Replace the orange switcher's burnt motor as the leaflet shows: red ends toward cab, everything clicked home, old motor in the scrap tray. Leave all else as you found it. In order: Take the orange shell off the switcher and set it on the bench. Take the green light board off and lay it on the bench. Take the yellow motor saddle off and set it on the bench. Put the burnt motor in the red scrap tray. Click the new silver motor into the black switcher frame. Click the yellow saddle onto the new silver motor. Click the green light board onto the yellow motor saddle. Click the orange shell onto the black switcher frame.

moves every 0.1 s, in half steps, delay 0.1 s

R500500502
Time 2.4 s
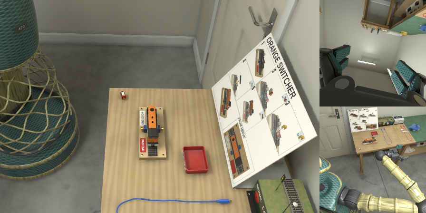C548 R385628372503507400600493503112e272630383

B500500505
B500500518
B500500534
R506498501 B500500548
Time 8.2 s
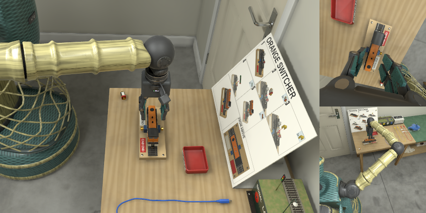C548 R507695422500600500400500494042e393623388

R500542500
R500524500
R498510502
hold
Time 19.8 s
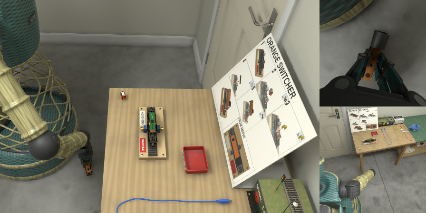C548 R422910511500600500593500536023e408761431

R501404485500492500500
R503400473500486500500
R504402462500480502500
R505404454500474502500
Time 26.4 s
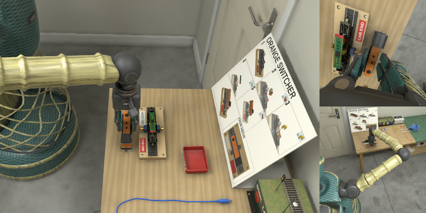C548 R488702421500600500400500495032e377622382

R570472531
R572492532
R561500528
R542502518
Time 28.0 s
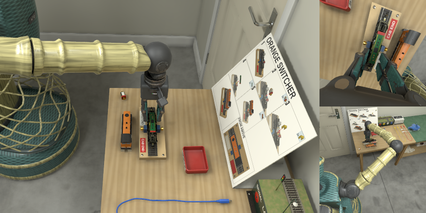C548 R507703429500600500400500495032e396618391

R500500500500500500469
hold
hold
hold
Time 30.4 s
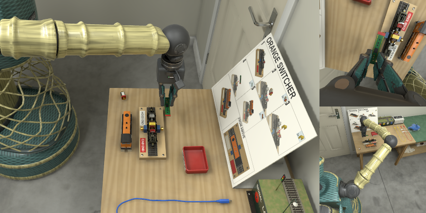C548 R522698444499600500400499495016e411615403

R531566532500500498500
R513568516
R503556504
R500540500
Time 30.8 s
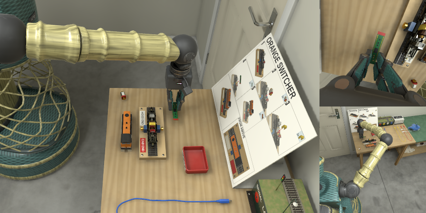C548 R526712448500600500400500495016e419620406

R500526500
R500518500
R498510500
R498504500
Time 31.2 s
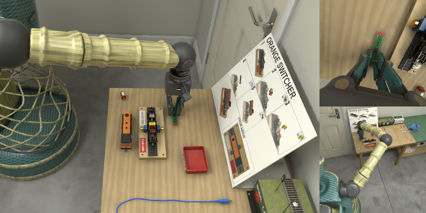C548 R526716448500600500400500494016e420622406

hold
hold
R500504500500500500515
hold
hold
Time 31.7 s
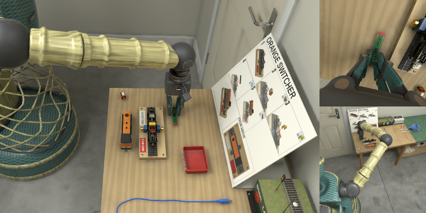C548 R526716448500600500400500494031e420622406

hold
R498494500
R498482500
R500460500
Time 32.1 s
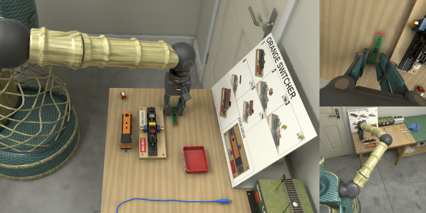C548 R526715448500600500400500494031e419621406

R500436502
R494428493500500500503
R483440477
R470462453
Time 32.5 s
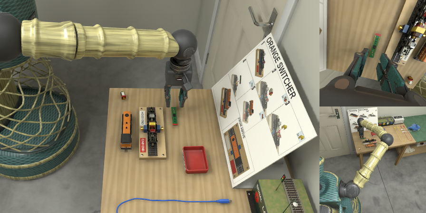C548 R525701445500600500400500494034e414616404

R460486433
R451498422
R447502421
R452500428
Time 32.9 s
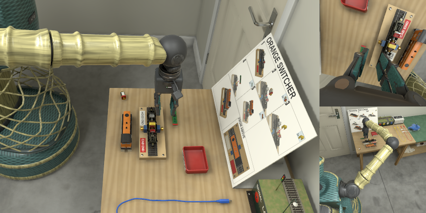C548 R514699429501600500400501495034e401618394

R461500441
R473500457
R482500471
R491500486
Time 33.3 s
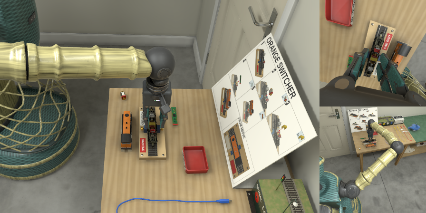C548 R508699419501600500400501494034e393620389

hold
hold
hold
R498512502
R498522502
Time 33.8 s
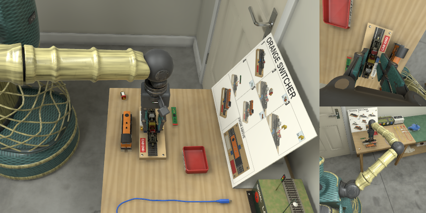C548 R508700418500600500400500495034e393621388

R500526500
R500520500
R500510502
hold
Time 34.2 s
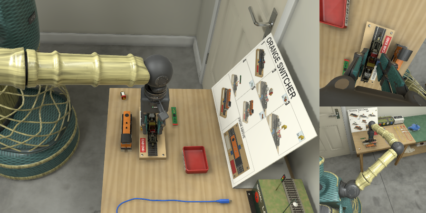C548 R507705418500600500400500495035e393622388

hold
R498498502500500500466
hold
hold
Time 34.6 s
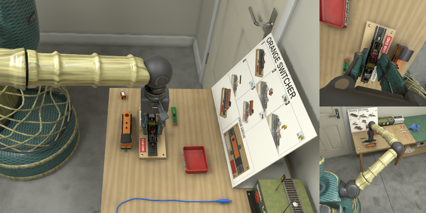C548 R507705418500600500400500495021e394622388

hold
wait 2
R500490500
R500476500
R500456500
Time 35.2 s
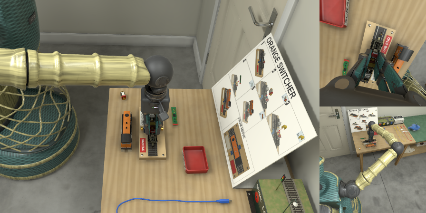C548 R508705418500600500400500494019e394622388

R505440503
R527460505
R556486505
R577512507
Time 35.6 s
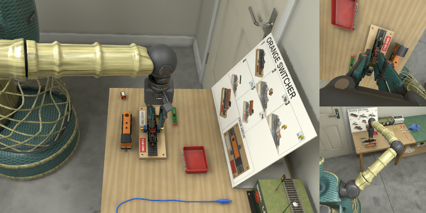C548 R514696418500600500400500494019e398619392

R586530509
R565554509
R538570504
R514564499
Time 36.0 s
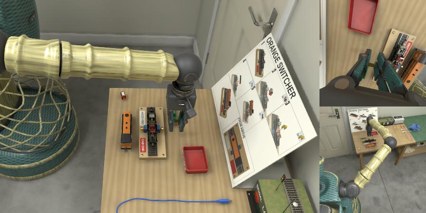C548 R528706420499600500400499495019e412624399

R504548501
R498532502
R498520502
R498510500
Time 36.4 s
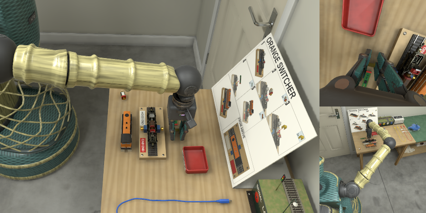C548 R528714420500600500400500494019e413627398

hold
hold
R500504500500500500514
hold
hold
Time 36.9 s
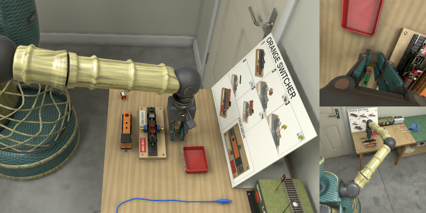C548 R528715420500600500400500494026e413628398

hold
R498490502
R498476502
R498452500
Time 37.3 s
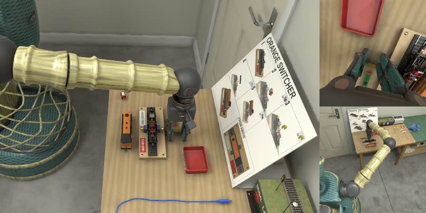C548 R528714420500600500400500494034e413627398

R494424501
R475420505500500500497
R447440509
R424468508
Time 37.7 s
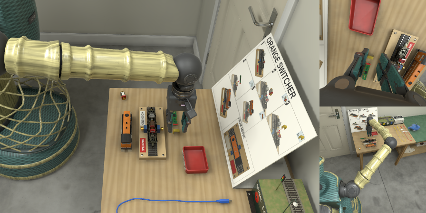C548 R524699420501600500400501494030e405621396

R416492507e432484467
R432514508e448494474
R460530506e474508483
R482540502e494514489
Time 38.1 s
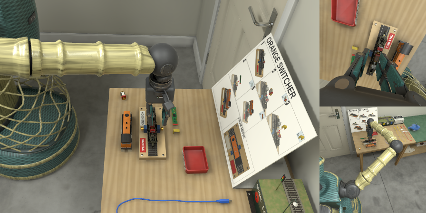C548 R509699422501600500400501494031e394619390

R494534501e503512495
R498520502e506508499
Re504506499
hold
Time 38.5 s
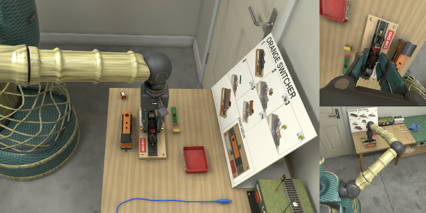C548 R507705422500600500400500494031e394621389

hold
R500500500500500500470
hold
hold
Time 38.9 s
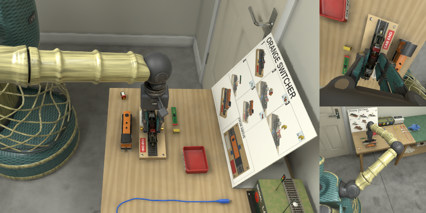C548 R507705422500600500400500494015e394622389

R498498502
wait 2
R498488502
R498478502
R498458502
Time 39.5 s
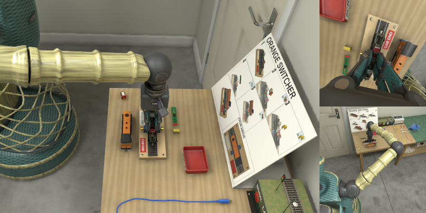C548 R507705422500600500400500494015e394621389

R502450500
R516458490
R532470477
R553486462
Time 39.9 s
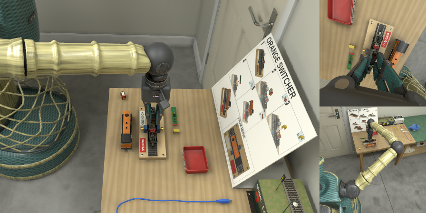C548 R510695420500600500400500494015e395618391

R573500450498500500500
R582508444
R584508442
R582508440
